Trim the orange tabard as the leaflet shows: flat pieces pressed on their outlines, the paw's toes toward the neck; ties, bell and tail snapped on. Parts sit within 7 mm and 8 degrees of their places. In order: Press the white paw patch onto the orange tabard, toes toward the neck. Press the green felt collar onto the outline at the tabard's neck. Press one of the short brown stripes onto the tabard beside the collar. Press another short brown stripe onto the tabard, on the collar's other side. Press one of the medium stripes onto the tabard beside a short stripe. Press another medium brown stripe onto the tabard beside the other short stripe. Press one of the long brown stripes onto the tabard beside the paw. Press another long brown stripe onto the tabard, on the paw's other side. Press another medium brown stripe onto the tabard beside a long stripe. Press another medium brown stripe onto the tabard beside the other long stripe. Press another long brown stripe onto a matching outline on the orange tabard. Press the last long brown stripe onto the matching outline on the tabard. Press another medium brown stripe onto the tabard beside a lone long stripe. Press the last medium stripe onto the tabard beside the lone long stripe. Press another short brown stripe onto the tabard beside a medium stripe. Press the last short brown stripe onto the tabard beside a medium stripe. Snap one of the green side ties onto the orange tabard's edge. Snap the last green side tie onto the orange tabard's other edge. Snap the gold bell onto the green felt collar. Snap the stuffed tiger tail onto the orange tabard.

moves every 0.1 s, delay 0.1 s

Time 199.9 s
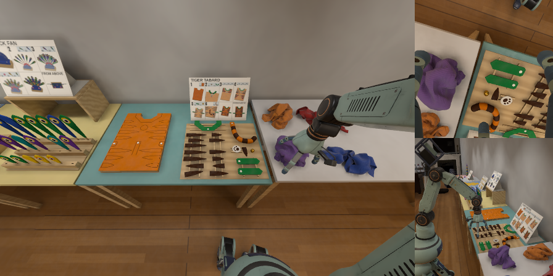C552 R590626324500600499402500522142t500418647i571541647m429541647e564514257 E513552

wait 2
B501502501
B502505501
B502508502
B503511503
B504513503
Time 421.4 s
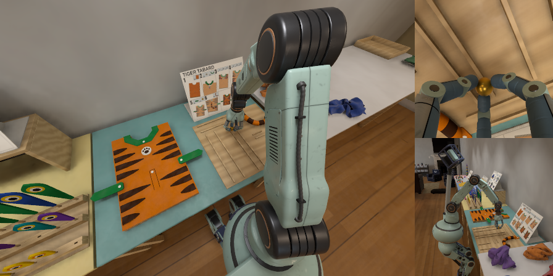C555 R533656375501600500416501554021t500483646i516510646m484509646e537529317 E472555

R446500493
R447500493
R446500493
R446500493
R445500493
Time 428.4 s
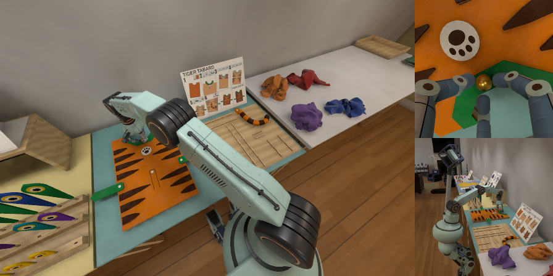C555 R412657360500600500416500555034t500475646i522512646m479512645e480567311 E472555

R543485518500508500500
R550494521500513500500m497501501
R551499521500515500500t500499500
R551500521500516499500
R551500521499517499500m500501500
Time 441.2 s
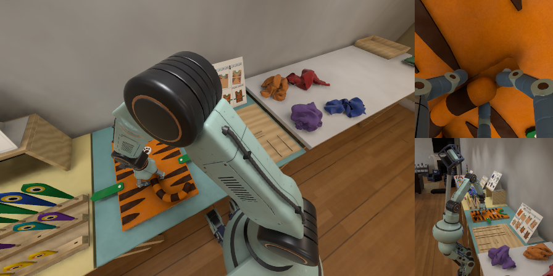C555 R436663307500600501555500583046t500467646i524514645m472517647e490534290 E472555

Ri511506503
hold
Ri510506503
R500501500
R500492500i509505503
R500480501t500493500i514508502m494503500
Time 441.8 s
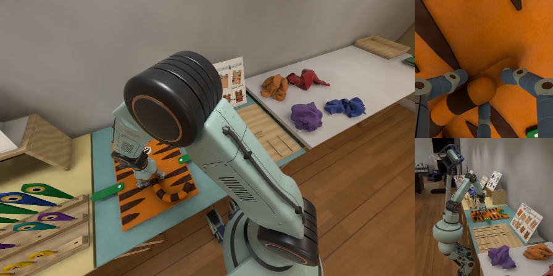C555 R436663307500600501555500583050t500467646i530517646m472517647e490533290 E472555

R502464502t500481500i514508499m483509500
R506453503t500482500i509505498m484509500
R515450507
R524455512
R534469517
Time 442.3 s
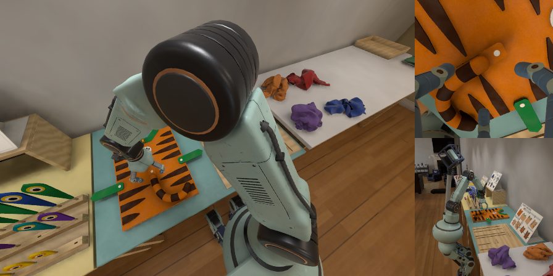C555 R440643309500600501555500584087t500449646i546526647m457525647e502523286 E472555

R543482522i499500500
R547492525
R549498526
R549501526
R549501527
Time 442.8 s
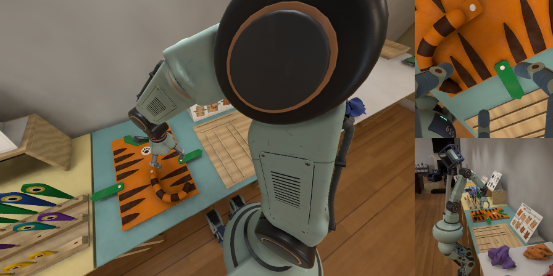C555 R462634320499600500555500583088t500448646i545527646m455526647e519515285 E472555

R550501527
R550500527
R549500527
R550501527
R550501526
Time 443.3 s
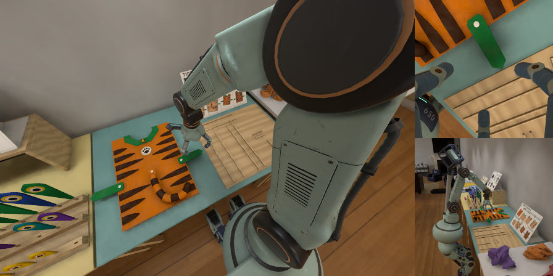C555 R489634335499600500555501583088t500448646i545527646m455526647e530512285 E472555

R550500527
R549500526
R549501526
R549501526
R548500525
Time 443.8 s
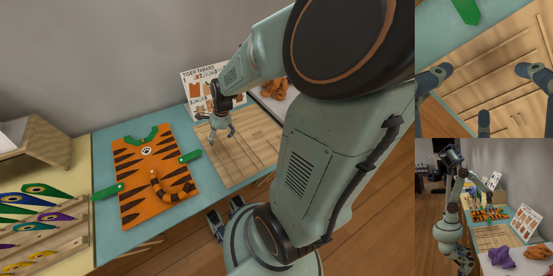C555 R519634350499600499555501583088t500448646i545527646m455526647e536512289 E472555

R538501519
R526501514
R513500507
R504500503
hold
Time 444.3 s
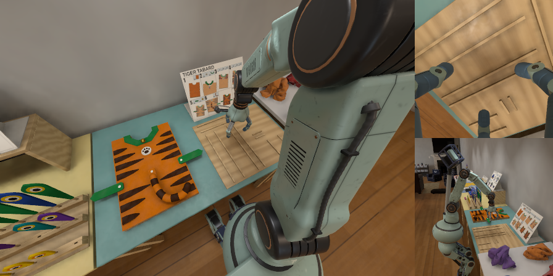C555 R533634358499600499555501583088t500448646i545527646m455526647e538513292 E472555

hold
hold
hold
hold
hold
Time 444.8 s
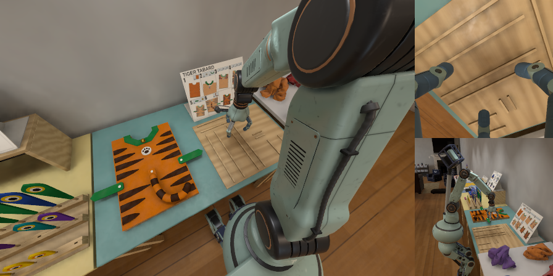C555 R533634358500600500555500583088t500448646i545527646m455526647e538513293 E472555

hold
hold
hold
hold
hold
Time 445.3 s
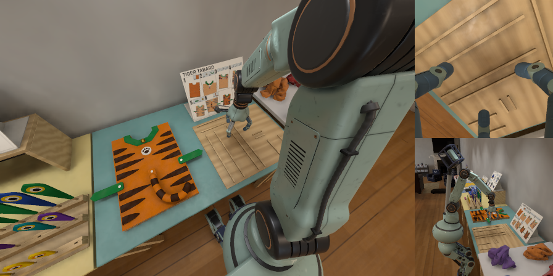C555 R533634358500600500555500583088t500448646i545527646m455526647e538513292 E472555

done
